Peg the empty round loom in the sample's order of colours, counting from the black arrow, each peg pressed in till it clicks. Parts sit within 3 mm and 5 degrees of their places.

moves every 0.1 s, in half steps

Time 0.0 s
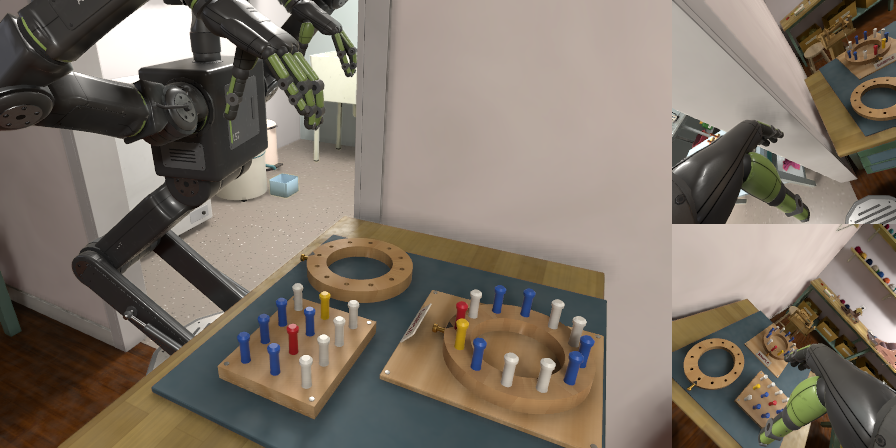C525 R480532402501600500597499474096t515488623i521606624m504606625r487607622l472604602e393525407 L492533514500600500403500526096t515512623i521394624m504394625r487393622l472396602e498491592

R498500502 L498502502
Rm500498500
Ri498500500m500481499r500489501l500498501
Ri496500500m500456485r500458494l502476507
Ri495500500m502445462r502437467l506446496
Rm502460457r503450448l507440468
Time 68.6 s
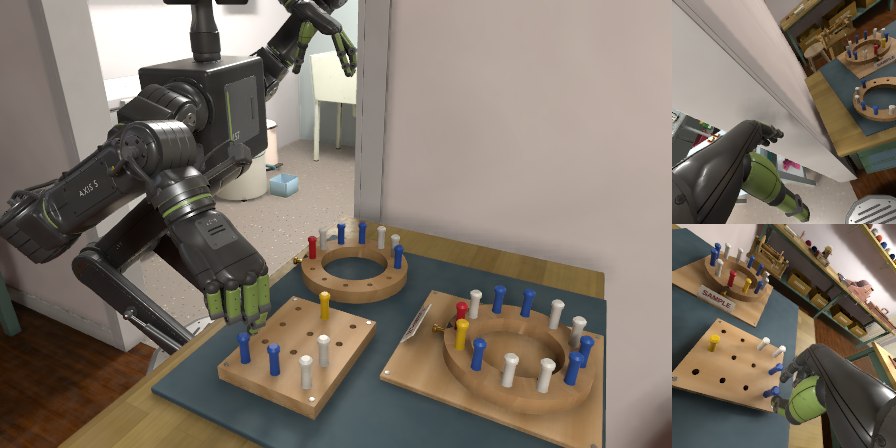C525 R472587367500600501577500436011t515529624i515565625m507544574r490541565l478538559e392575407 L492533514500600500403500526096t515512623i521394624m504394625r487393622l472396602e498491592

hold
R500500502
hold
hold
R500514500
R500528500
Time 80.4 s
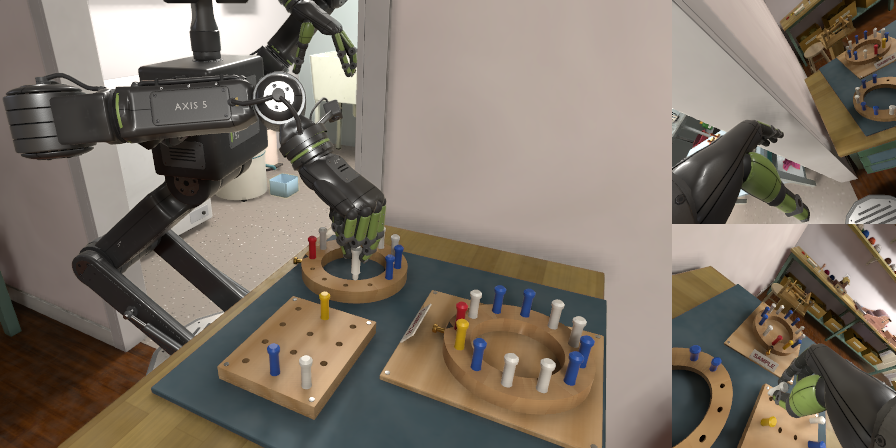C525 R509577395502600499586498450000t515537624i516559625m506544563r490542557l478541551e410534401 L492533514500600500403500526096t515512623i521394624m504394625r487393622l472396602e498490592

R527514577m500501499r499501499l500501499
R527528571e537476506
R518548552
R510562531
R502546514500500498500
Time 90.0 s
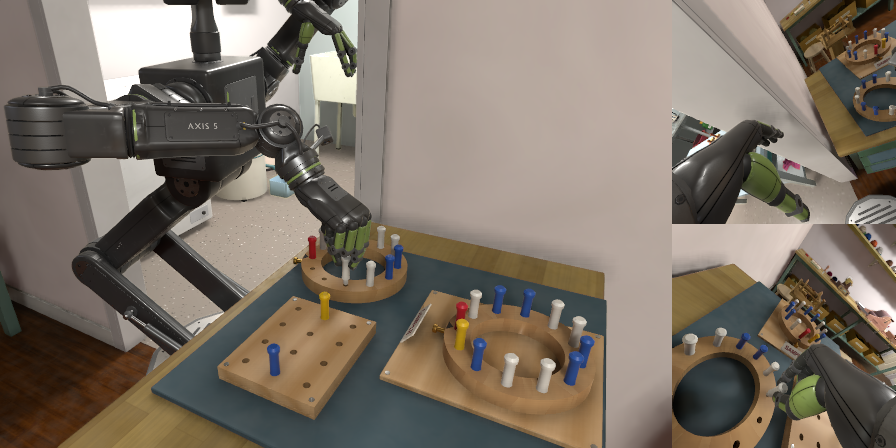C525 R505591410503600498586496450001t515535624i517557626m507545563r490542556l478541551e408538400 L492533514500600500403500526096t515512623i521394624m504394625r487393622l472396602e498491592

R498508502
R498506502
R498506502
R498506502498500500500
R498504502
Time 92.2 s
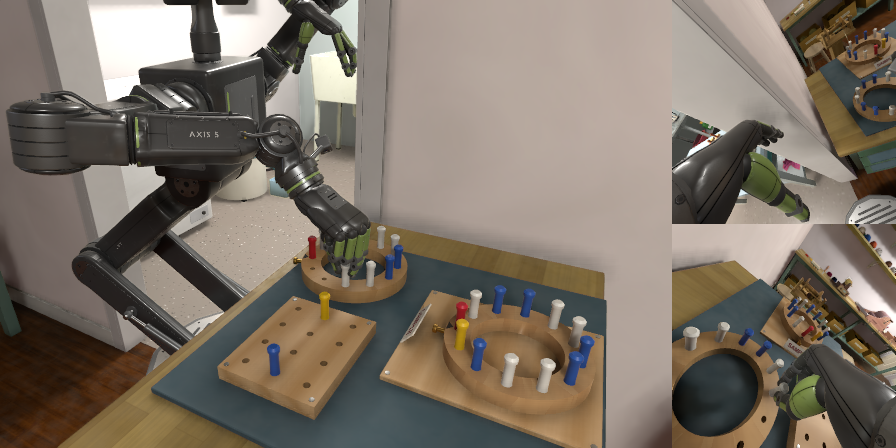C525 R505594410504600497586496450000t514535624i516557626m507545563r490543556l478541551e409540400 L492533514500600500403500526096t515512623i521394624m504394625r487393622l472396602e498491592

R498494502t501497500i501503500
R498472502t501495500i500505500
R498450498t501493500i499508499m500499505r500498503l501499504
R487446477500500500500t501494500i498507499m500499504r500499503l501499503
R474462451502500502500t500498501i498504500m500498508r500498506l501498505
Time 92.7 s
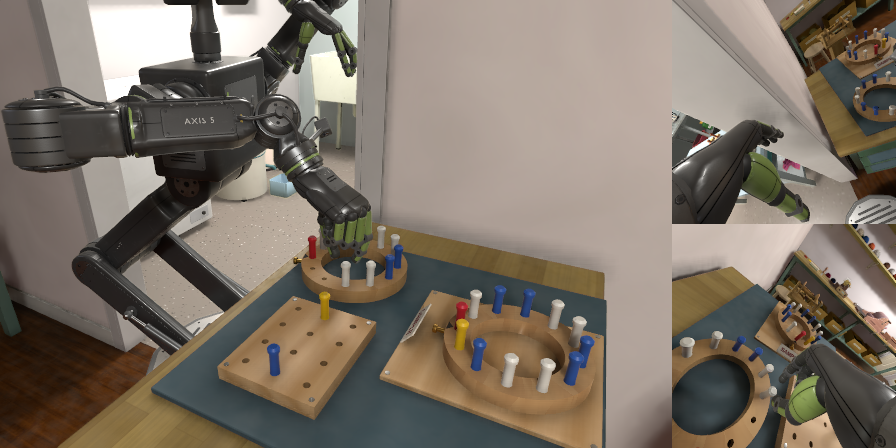C525 R504586408503600497587496450012t515528624i516565625m507544566r490542559l478540553e407540400 L492533514500600500403500526096t515512623i521394624m504394625r487393622l472396602e498491592

R466482432i499500500m500500503r500500504l500499503
R462496422500500502500m500500502r500500504
R460502418500500502500t500501500m500500502r500500502l501500502
R460502418500500502500i500499500r500500502l501500502
R460500418500500502500r500500502
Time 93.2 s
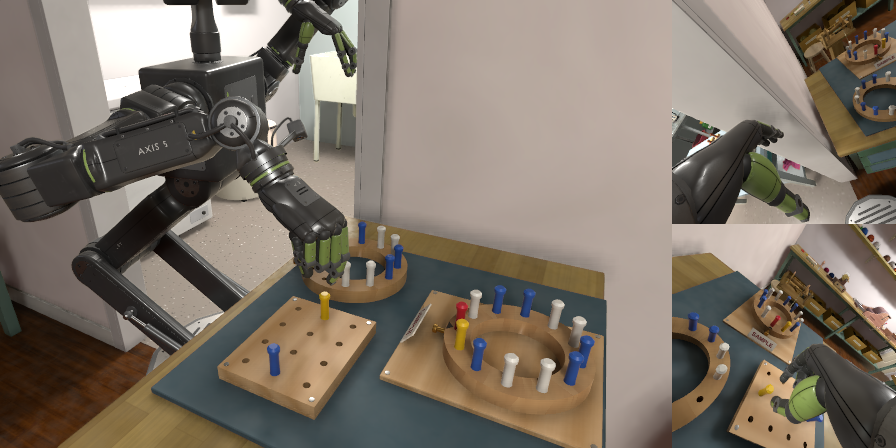C525 R494583387502600499586498450011t515528625i515566625m507543571r490541564l479539558e398557402 L492533514500600500403500526096t515512623i521394624m504394625r487393622l472396602e498491592

R460502418500500502500m499500502l500500502e489524505
R460504418500500502500r500499501
R460510420m500501502
R466512432500500502500
R474516451m500501501
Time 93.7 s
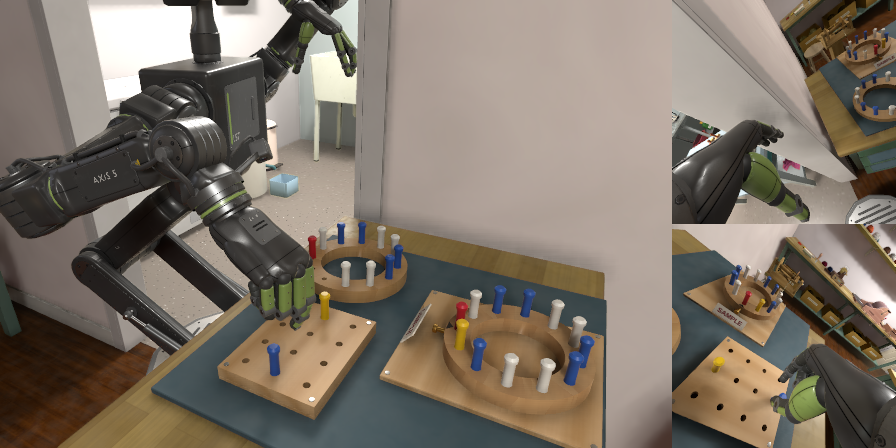C525 R484585365501600501587500450011t515528625i515565625m507543574r490540566l478539560e396563403 L492533514500600500403500526096t515512623i521394624m504394625r487393622l472396602e498491592

R487514473
R495508493
hold
R500500502
hold
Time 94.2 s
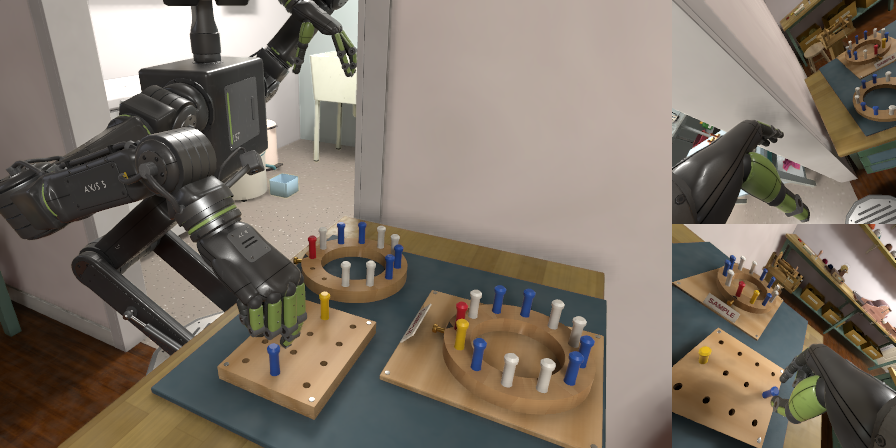C525 R483587361500600500587500450011t515528625i515565625m506544574r490540566l478539560e396563403 L492533514500600500403500526096t515512623i521394624m504394625r487393622l472396602e498491592

hold
R498516502
R498528502
R498532502
R498526502
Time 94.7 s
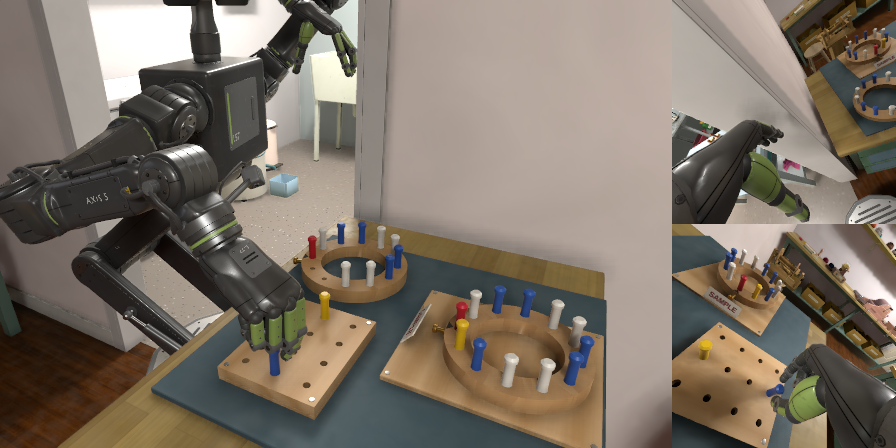C525 R482592361500600500587500450011t515528625i515565625m506544574r490540566l478539560e395565403 L492533514500600500403500526096t515512623i521394624m504394625r487393622l472396602e498491592

R498516502
hold
hold
R498502504t500506500i500496500
R498504504
Rt500506500i500496500
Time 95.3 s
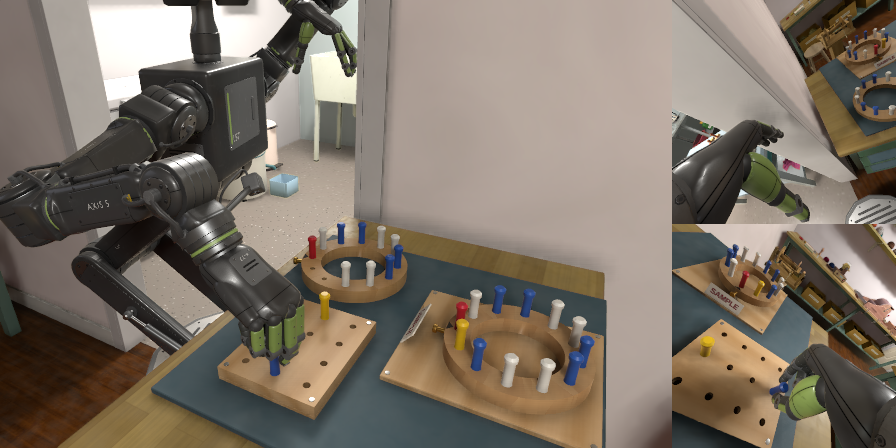C525 R482594362500600500587500450005t515533625i515562625m506544574r490540566l478539560e395566404 L492533514500600500403500526096t515512623i521394624m504394625r487393622l472396602e498491592

Rt500505500i500496500
Rt500505500i500496500
Rt500505500i501495500
Rt500504499i500497499
R500496502t501508497i501493497m500500497r500500498l501500498
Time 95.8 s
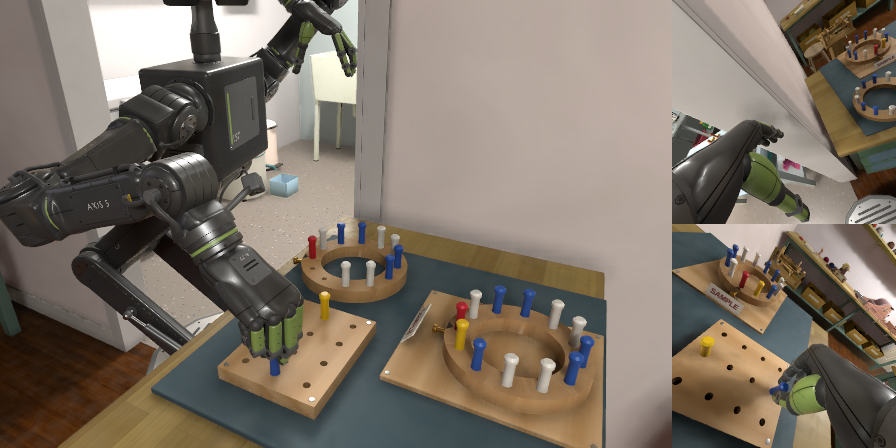C525 R482594362500600500587500450000t515536625i515560626m506544574r490540566l478539560e395566404 L492533514500600500403500526096t515512623i521394624m504394625r487393622l472396602e498491592

R500486502t501509496i501491496r500500497
R500470502t501510497i502490497m500500497r500500497l501501497
R501448510500504500500m500500497r500500497
R503432522500510500500m500500497r500500497l501500498
R510436547498516500500m500500497r500500497l500500498
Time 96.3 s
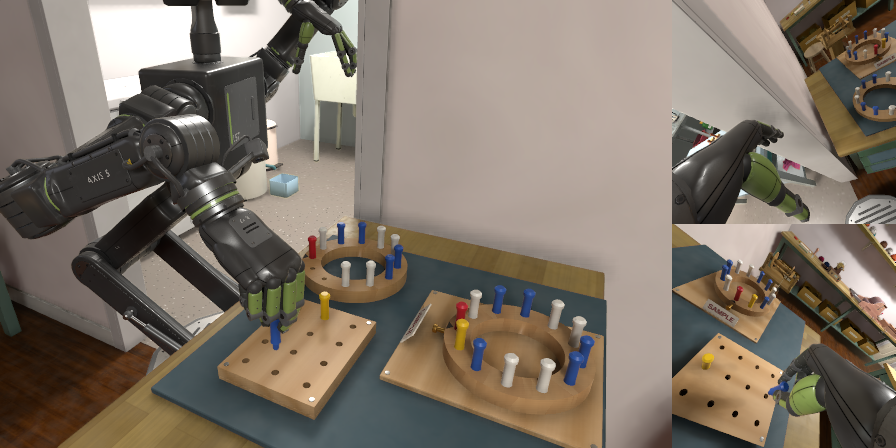C525 R483582364500600500584500446000t515537625i516559625m506544569r490540561l479540556e396563403 L492533514500600500403500526096t515512623i521394624m504394625r487393622l472396602e498491592

R519450574498518500500
R523474592498520500500m500500497r500501497l500500498
R524490598498522498500
R524500600500522498500m500500497r500501497l500501498
R524500600500520498500
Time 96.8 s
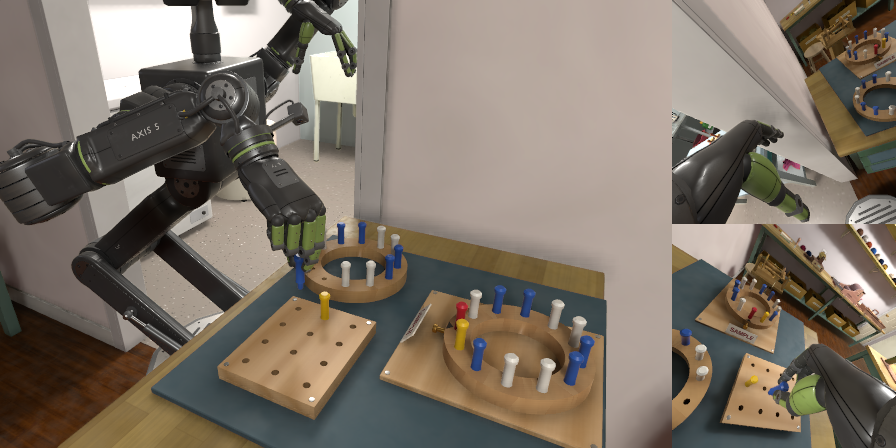C525 R489577389501600498572498431000t515537625i516559625m506544565r490541557l478540553e398557401 L492533514500600500403500526096t515512623i521394624m504394625r487393622l472396602e498491592

R524500600500520500500m500501497r500501498l500501498
R524502600500522500500
R523514594500522498500
R520528582500520498500e553422504
R513550557502516498500e545456503
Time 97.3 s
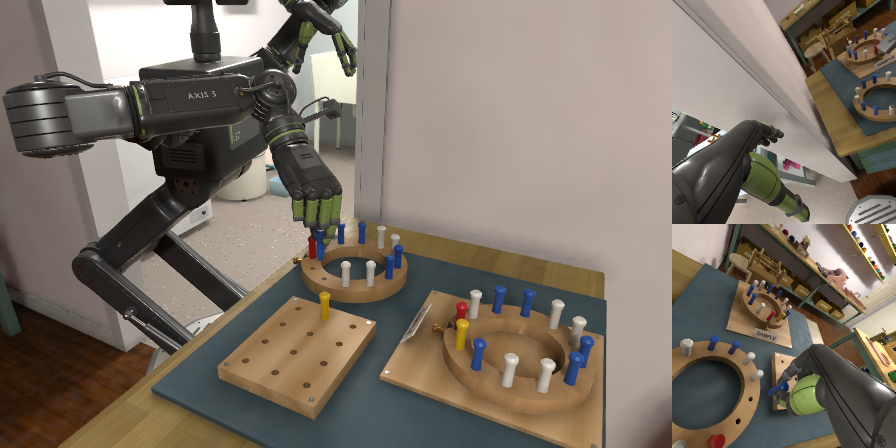C525 R495581413501600497558497419000t515537625i516559625m506545562r490542556l478541551e409535401 L492533514500600500403500526096t515512623i521394624m504394625r487393622l472396602e498491592

R508562531502512498500e532482500
R501546512e516498500
R500520504500502500500e508502499
R500506502
hold
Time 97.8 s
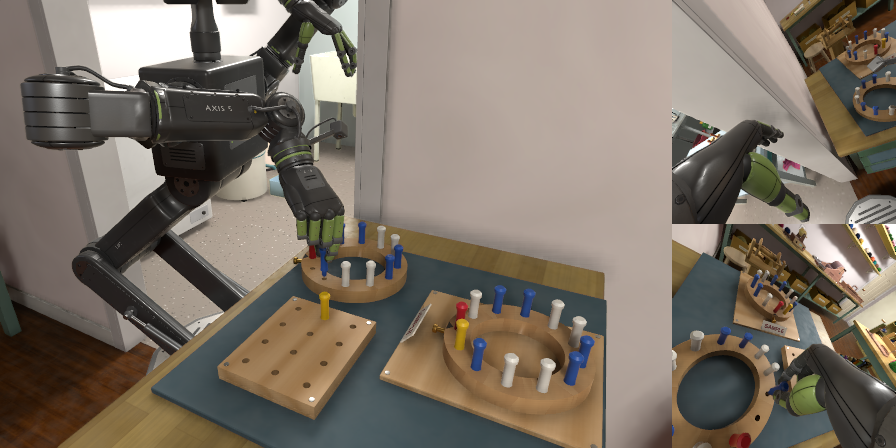C525 R496590415501600497555497416000t515537625i516559625m506545562r490542556l478541551e414532401 L492533514500600500403500526096t515512623i521394624m504394625r487393622l472396602e498491591

R498500502
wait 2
R498504504
R498506504
R498508504
R500510504
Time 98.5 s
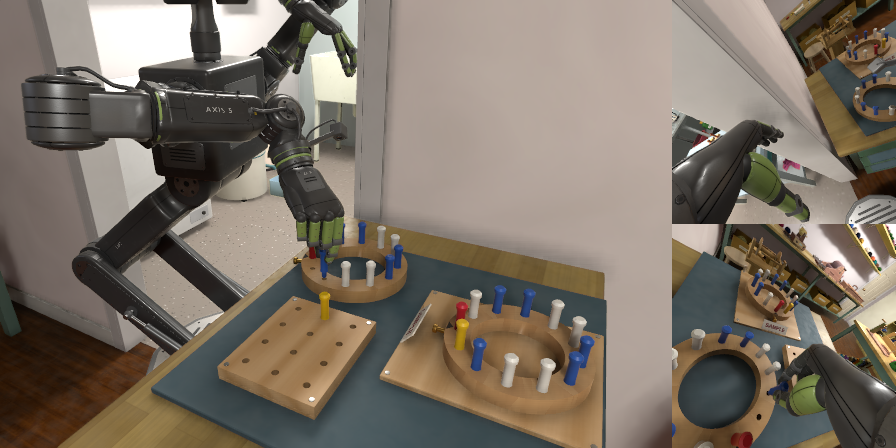C525 R496591416501600497555497416000t515537625i516559625m506545562r490542556l478541551e415532401 L492533514500600500403500526096t515512623i521394624m504394625r487393622l472396602e498491592

R500510502t502509497i501491497r499501500l500501500
R498508502
hold
R498504502
hold
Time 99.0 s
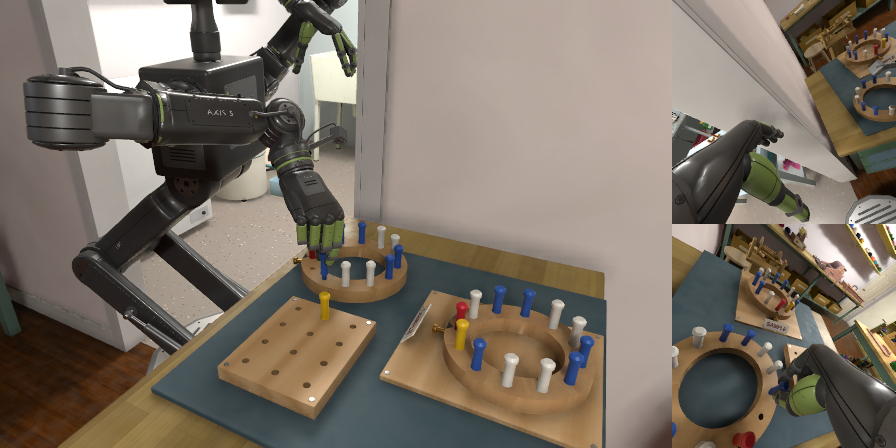C525 R496592416501600497555497416000t516537625i516559625m506545562r490543556l478542551e415532401 L492533514500600500403500526096t515512623i521394624m504394625r487393622l472396602e498491592

hold
R496516502t502512496i502488496m500500501
R494528503t503519493i503481493r500500501l501499501
R492534503t503524490i504476490
R490536503
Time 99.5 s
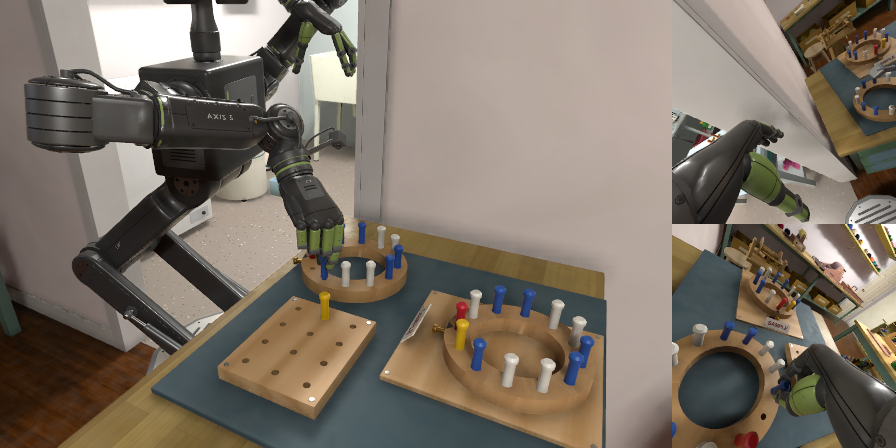C525 R496594416503600497555496417000t516538624i516559625m507545563r490543557l478541552e415533401 L492533514500600500403500526096t515512623i521394624m504394625r487393622l472396602e498491591

R490534503t502524490r500501499l500501499
R492524503
R494514503502502504500
R498504500
R498504500
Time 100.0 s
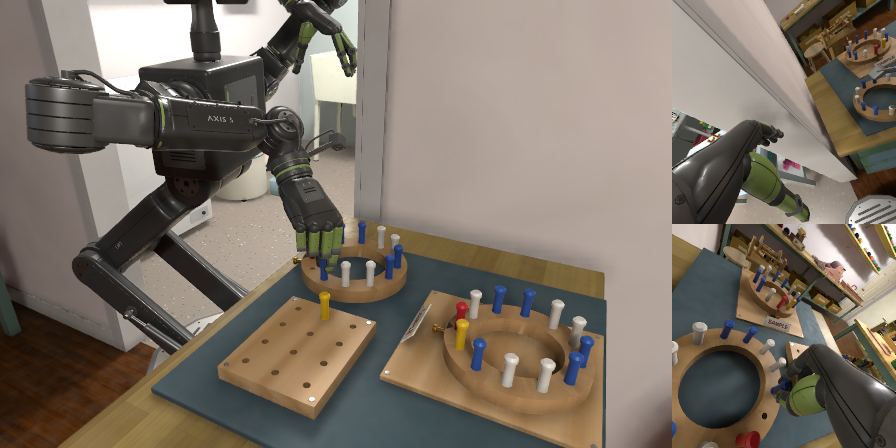C525 R496595416502600497554496416000t515539624i516559625m507545563r490543556l478542551e415533401 L492533514500600500403500526096t515512623i521394624m504394625r487393622l472396602e498491591

R498504502
hold
hold
R498502504t501512496i502487496
R499500506t500501500i500499500
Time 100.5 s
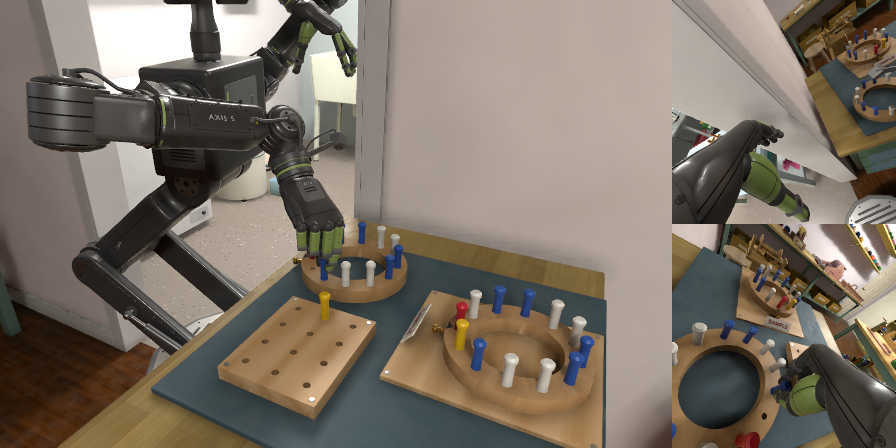C525 R496594416502600497554497416000t515539624i516560626m507545563r490543556l478542551e416533401 L492533514500600500403500526096t515512623i521394624m504394625r487393622l472396602e498491591

R500500504t500498500i500502500
R500494504t500496500i499503500
R498470502t501491500i500506499m500500502r500499502l500499501
R500446498500496500500i500506499m500497504r500498505l501498505
R499448478500486500500t500494500i500503499m500499504r500499504l500499503
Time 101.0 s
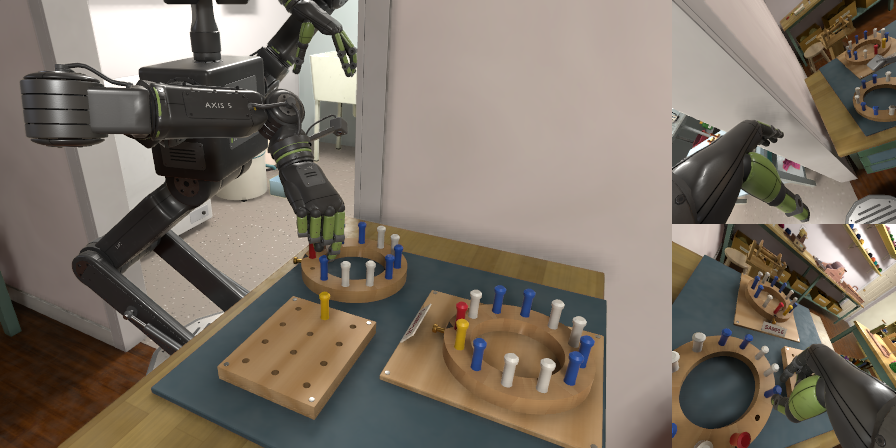C525 R496587415501600497556497417011t516530624i515567625m507543566r490542559l478540554e414531401 L492533514500600500403500526096t515512623i521394624m504394625r487393622l472396602e498491592

R501464456502476502500i500499500m500498505r500497504l501498505
R501484439502470502500m500500507r500498504l501499504
R500496434502468500500
R500504432500468500500r500500502
R502508433500468502500r500500502l500500502
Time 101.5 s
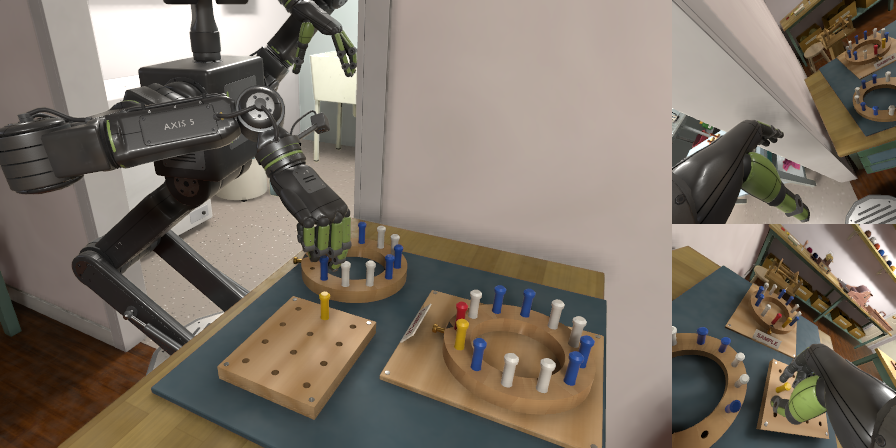C525 R497584398501600500577499436011t515528624i515566625m507543574r490540564l479539558e403546400 L492533514500600500403500526096t515512623i521394624m504394625r487393622l472396602e498491592

R501514441500468502500
R500518454500470500500
R499514474500482500500r500501501
R499508492
hold
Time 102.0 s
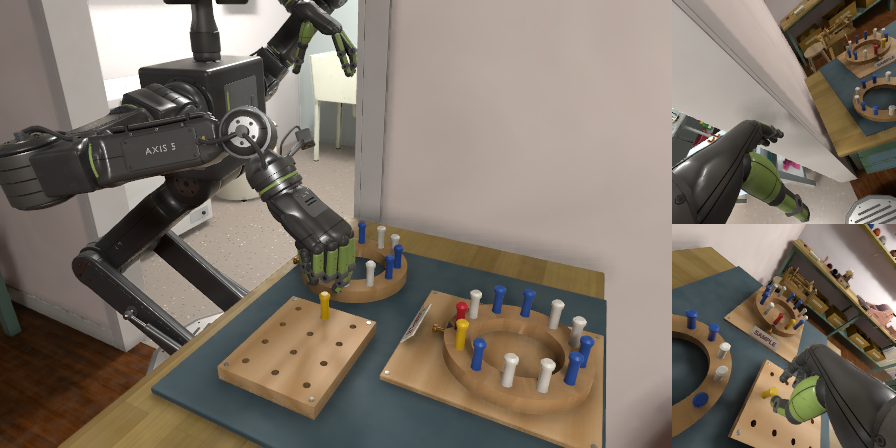C525 R497587389500600500586500450011t515528624i515566625m507543574r490540566l478539560e400552401 L492533514500600500403500526096t515512623i521394624m504394625r487393622l472396602e498491592

hold
hold
R498514504
R498528504
R498532502
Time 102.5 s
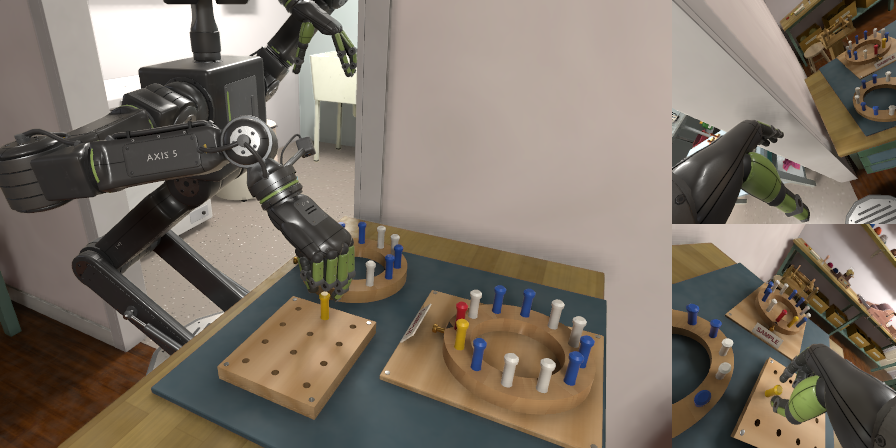C525 R497591389500600500586500449011t515528624i515566625m507543574r490540566l478539560e400553401 L492533514500600500403500526096t515512623i521394624m504394625r487393622l472396602e498491592

R498524502
R498514502
R498506504
hold
hold
R500502502t500505500i500496500
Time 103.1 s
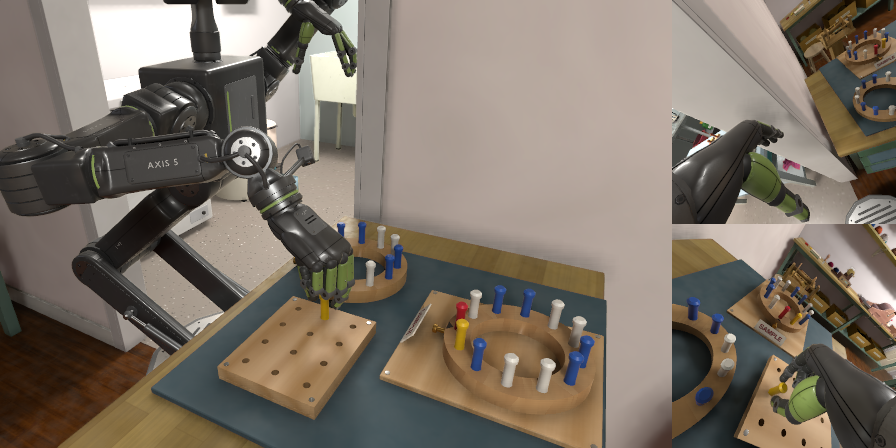C525 R497593390500600500586500449011t515528624i515566625m507543574r490540566l478539560e399554401 L492533514500600500403500526096t515512623i521394624m504394625r487393622l472396602e498491592

R500504502
Ri500496500
Rt500504500i500496500
Rt500504500i501496500
Rt500504500i501495500
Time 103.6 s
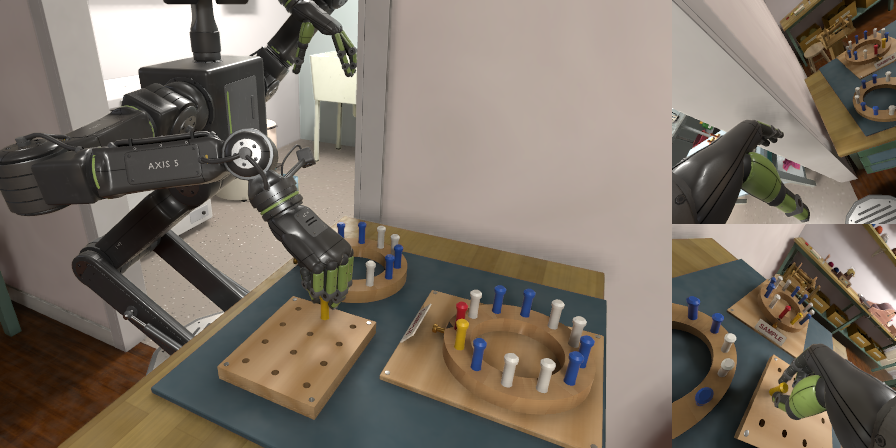C525 R497594390500600500586500449003t515534624i516560625m507543574r490540566l478539560e400554401 L492533514500600500403500526096t515512623i521394624m504394625r487393622l472396602e498491592

Rt500500499i500499500
R498496502t500504498i500495498m500500499r500500499l501500499
R498486502t501507497i501493497m500500497r500500497l501500497
R498470502500498500500
R499448508m500500497r500500497l501500497
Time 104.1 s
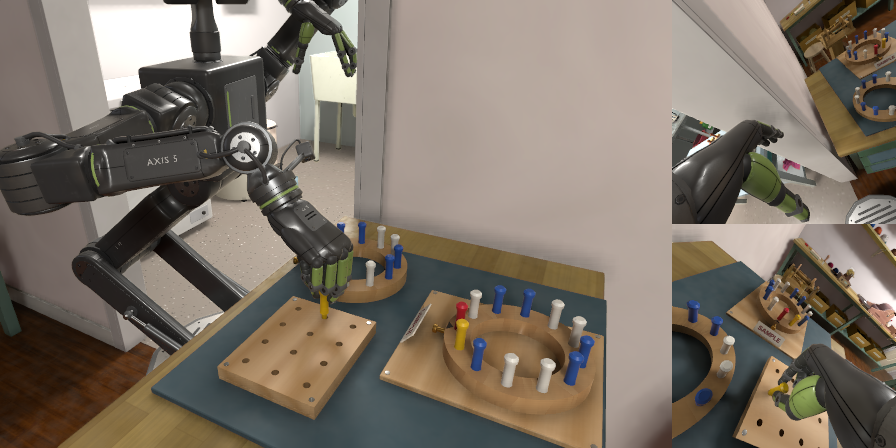C525 R497591390500600500587500450000t515536623i516558625m507543571r490540564l479539558e400553401 L492533514500600500403500526096t515512623i521394624m504394625r487393622l472396602e498491592

R496432521498496500500m500500497r500500497l500500497
R492436549498494498500m500500497
R487452578500494498500t500507499i501493498m500500497r500500497l500500498
R483474597500494498500m500500497l500501498
R482494603498494498500m500500497r500501497l501501498
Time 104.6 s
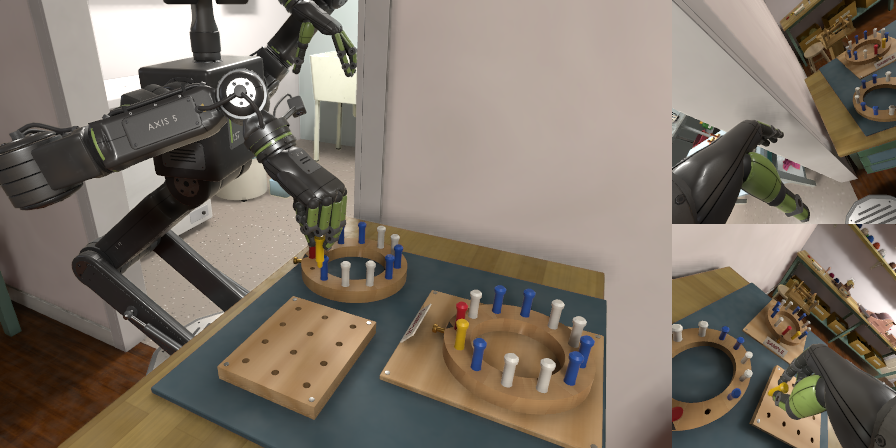C525 R495577404501600499589498454000t515536624i516558625m507544567r490540560l479540554e400552401 L492533514500600500403500526096t515512623i521394624m504394625r487393622l472396602e498491592

R483514597500494498500
R486530584500492500500t501507498m500500497r500501498l500501498
R489550558500494500500
R494562533500496500500
R498548514m500501499r499501499l500501499
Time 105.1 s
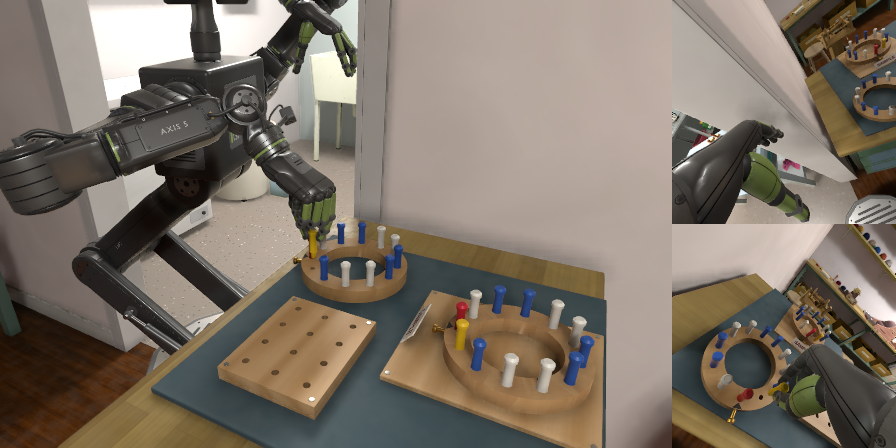C525 R491587423502600498591497459000t515536624i516558625m507544563r490541557l478541551e400554401 L492533514500600500403500526096t515512623i521394624m504394625r487393622l472396602e498491592

R499522506
R500506502
R500502502
hold
hold
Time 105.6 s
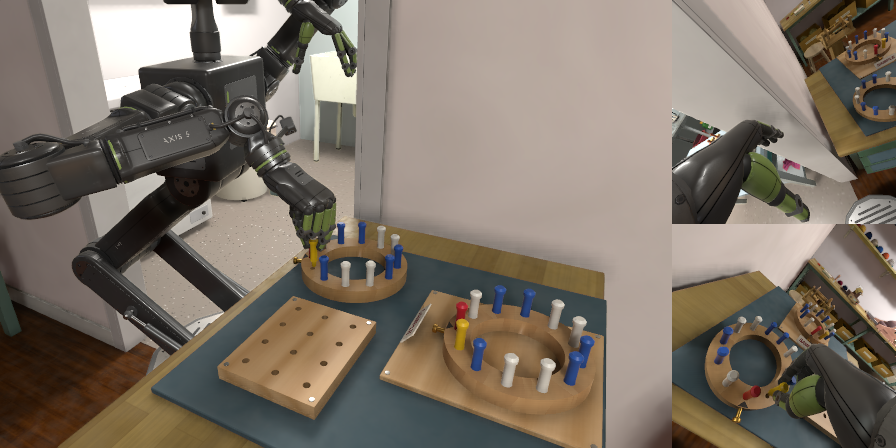C525 R491590423502600499591497459000t515536624i516558625m507545563r490542556l478542551e399555401 L492533514500600500403500526096t515512623i521394624m504394625r487393622l472396602e498491592

R497502504e494500499
R495504505
R495508505
R498508502
R500510502
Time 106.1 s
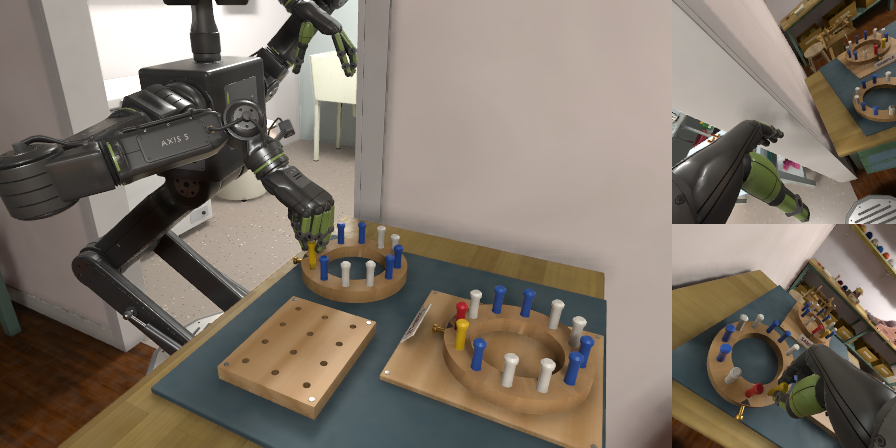C525 R491591424502600499591497459000t515536624i516558625m507545563r490542556l478542551e398556401 L492533514500600500403500526096t515512623i521394624m504394625r487393622l472396602e498491592

R500510502
hold
hold
hold
R496516500t502512495i502487495m500500501l500499501
R494528501t503520491i503479491
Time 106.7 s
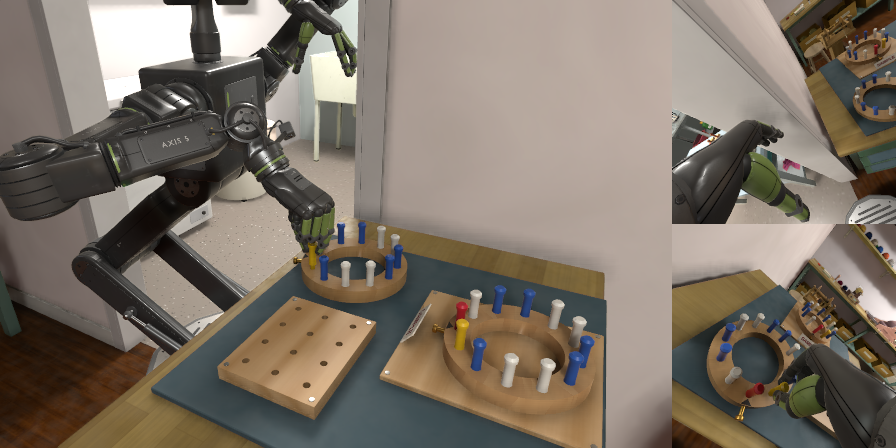C525 R491592423503600498591497459000t515537624i516558625m507545563r490542556l478542551e398556402 L492533514500600500403500526096t515512623i521394624m504394625r487393622l472396602e498491592

R492536501t504521491i504478490r500501500
R492536501i504479491l501500500
R492534501t502520492m500500499
R494524501
R496514502
